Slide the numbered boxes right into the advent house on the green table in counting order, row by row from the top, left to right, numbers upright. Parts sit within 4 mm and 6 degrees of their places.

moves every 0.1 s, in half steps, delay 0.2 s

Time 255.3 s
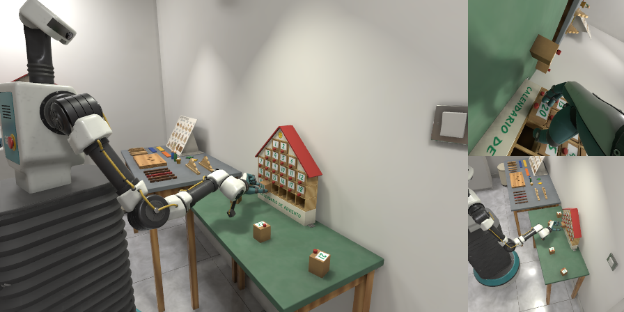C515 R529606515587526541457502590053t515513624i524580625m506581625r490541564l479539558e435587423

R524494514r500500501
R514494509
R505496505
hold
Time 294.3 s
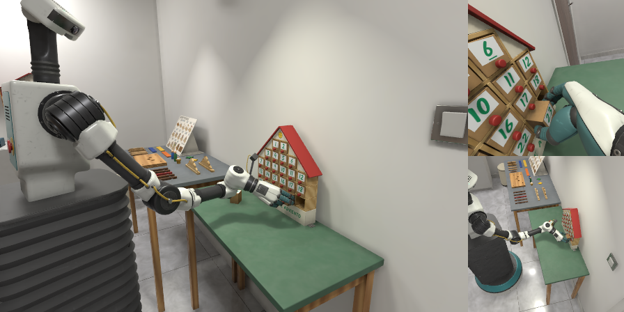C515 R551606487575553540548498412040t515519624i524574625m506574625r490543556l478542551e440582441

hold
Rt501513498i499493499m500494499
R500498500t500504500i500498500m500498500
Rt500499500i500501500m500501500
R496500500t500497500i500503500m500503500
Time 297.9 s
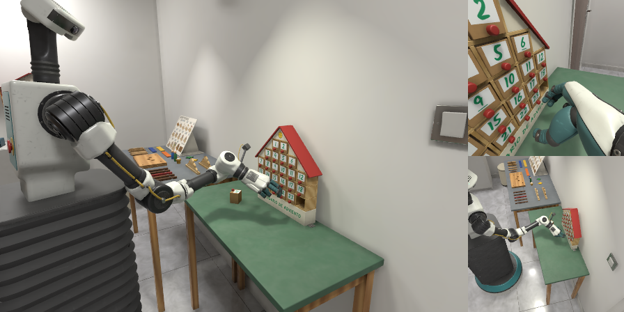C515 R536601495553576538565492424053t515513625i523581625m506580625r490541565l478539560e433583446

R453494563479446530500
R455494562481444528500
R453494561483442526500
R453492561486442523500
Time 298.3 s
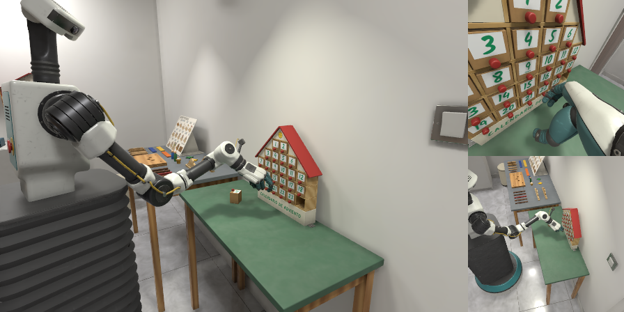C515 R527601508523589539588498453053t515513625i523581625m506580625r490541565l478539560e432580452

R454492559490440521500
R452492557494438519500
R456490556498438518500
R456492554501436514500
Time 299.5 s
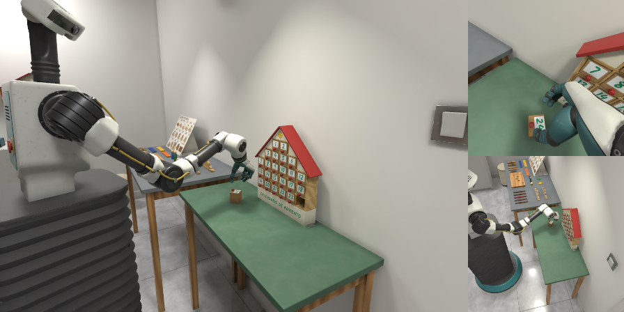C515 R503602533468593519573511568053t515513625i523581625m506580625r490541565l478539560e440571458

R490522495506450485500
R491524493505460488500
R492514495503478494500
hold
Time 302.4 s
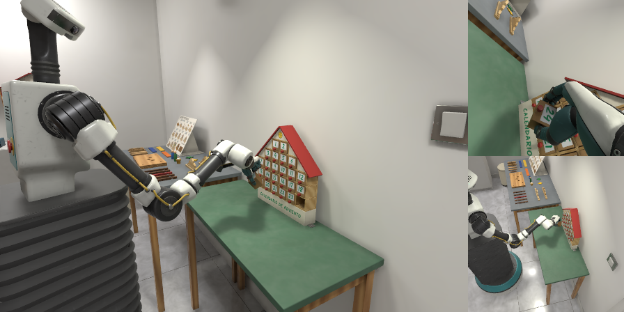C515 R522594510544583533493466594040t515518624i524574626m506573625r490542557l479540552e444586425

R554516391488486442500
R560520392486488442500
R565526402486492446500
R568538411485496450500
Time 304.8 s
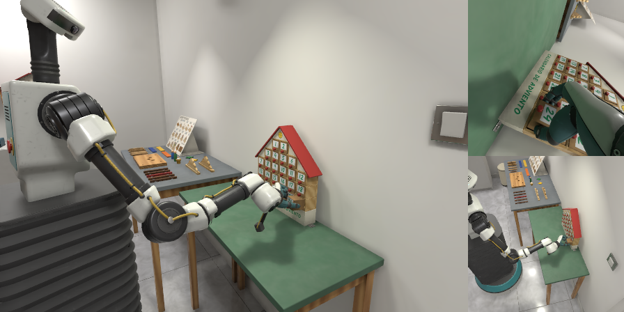C515 R554606476585537537459501591040t516518624i524573626m506573625r490543556l478541551e454580397

R504496500
hold
hold
R498496502t500513498i499493499m500494499l500501500
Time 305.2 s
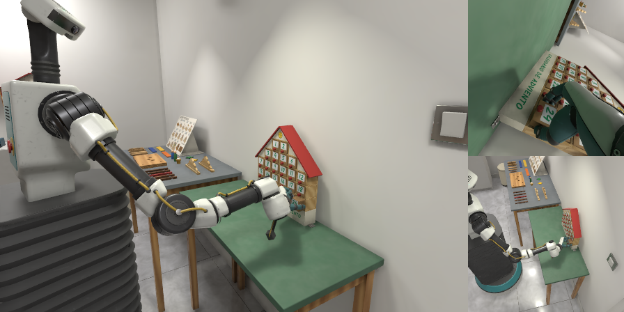C515 R558607476584529545452501588040t515518624i524573626m506573625r490543556l478541551e459576398

R500498502t500505500i500498500m500498500l500501500
Rt500499500i500501500m500501500l500499500
R496500500t500497500i500503500m500503500l500499500
R485500494t500495500i500505500m500505500
R471500487500502500500t500495500i500507500m500507500r500498504l501499503
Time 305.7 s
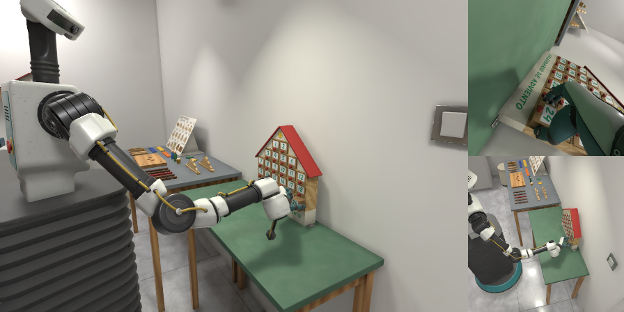C515 R558607476584529546452501588042t515517625i524574626m506574625r490543556l478542551e459576399

R458496479500504500500t500497500i500505500m500505500r500499504
R456492475500506500500t500500499i500502500r500498507l501499506
R473488469500506498500t500501500
R500484466500506498500r500500504
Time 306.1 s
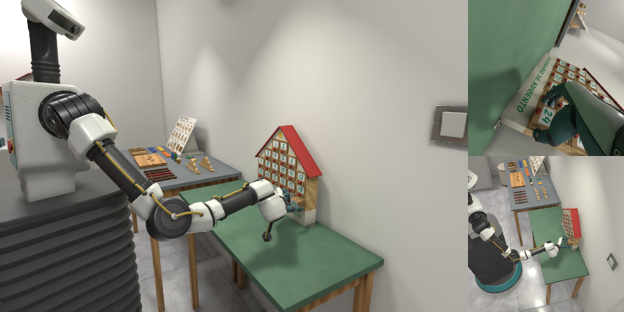C515 R554608474585530544453501588054t515512625i524581626m506581626r490541559l478540553e456578393

R522486478r500500502l500500502
R537488496r500500502
R537492512l501500502
R532494517m500499500r500500502
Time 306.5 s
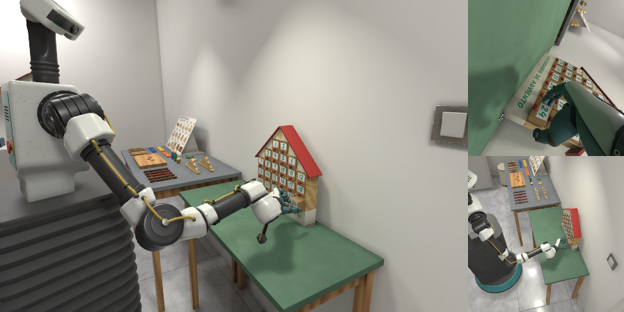C515 R553606468586529541457501590053t515513625i524581626m506581625r490541564l478539558e454578387

R521496514r500500501
R513494509
R506496505
hold
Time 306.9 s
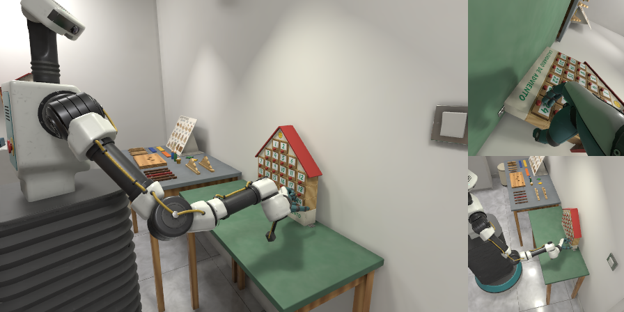C515 R560606471586529541457501590053t515513625i524581626m506581625r490540566l479539559e459576394

Rm499502501
hold
Rm499503501
R496494498
R488494495500502500500
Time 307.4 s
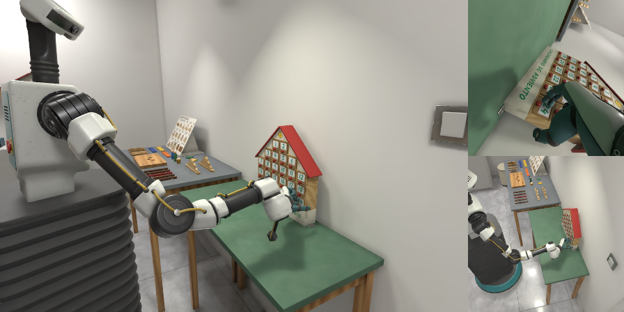C515 R560606471586529542456501590052t515513625i524581626m506579625r490540566l479539560e459576395

R477496490m500503501
R463496486m500501500
R456486481498498502500t500488500i500512500m500511500
R454468479493494505500t500478499i500524499m500523499
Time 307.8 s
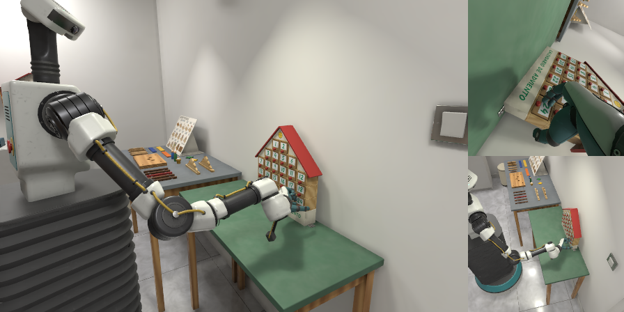C515 R558606470586529541457501590054t515513625i524581626m506582626r490540566l479539560e457577390

R451458473491494507500t500478498i500523498m500522499
R439458467491496507500t500485498
R429478468494500503500i500503499
R424504474500502496500
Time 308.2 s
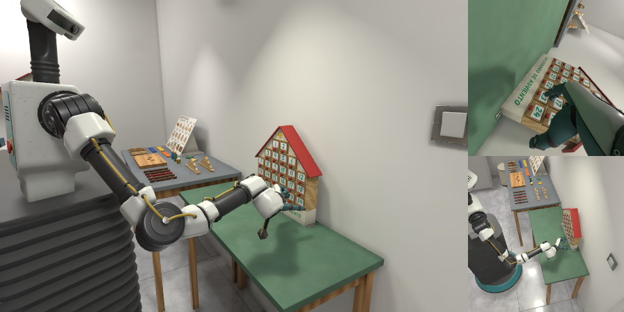C515 R550602466584533542454503589093t515494624i524603625m506602626r490540566l479539560e454576382

R430522479505504492500
R442526482507506493500
R463516488
R481508494502502498500
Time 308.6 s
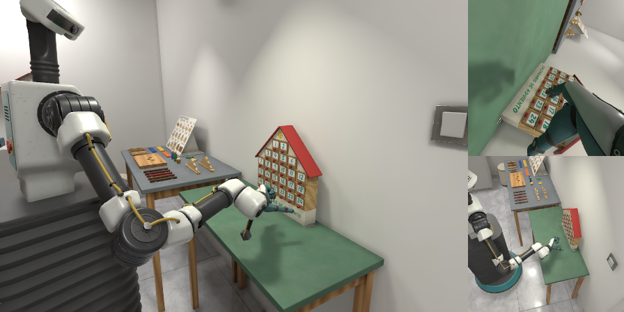C515 R537602460585533541455504589096t515487623i524606624m506606625r490540566l479539560e447573367

hold
hold
hold
hold
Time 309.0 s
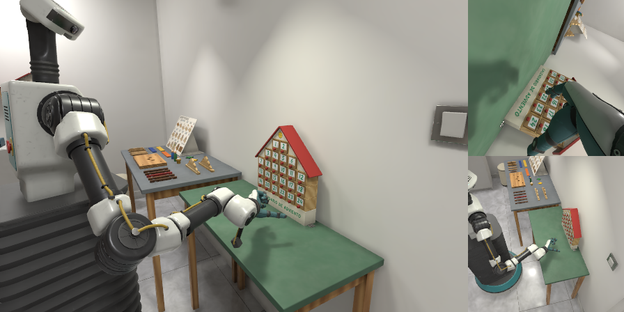C515 R532604458586531540457503590096t515488623i524606624m506606625r490540566l479539560e443574364

R498496502
hold
hold
hold
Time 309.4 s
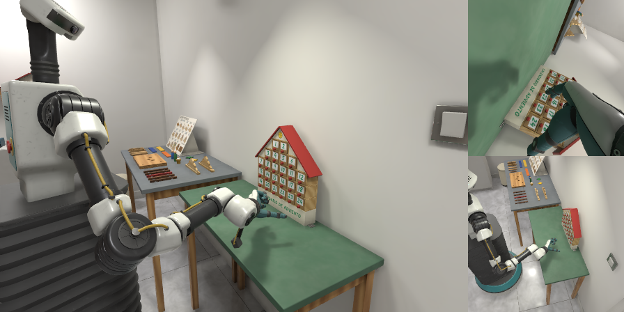C515 R532604458586531540457503590096t515488623i524606624m506606625r490540566l479539560e443574364

hold
hold
hold
hold
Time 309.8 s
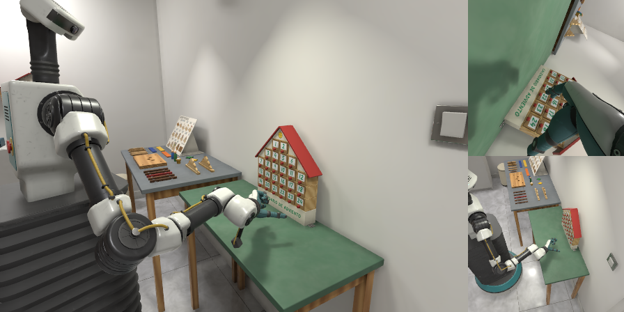C515 R532604458586531540457503590096t515488623i524606624m506606625r490540566l479539560e443574364

done
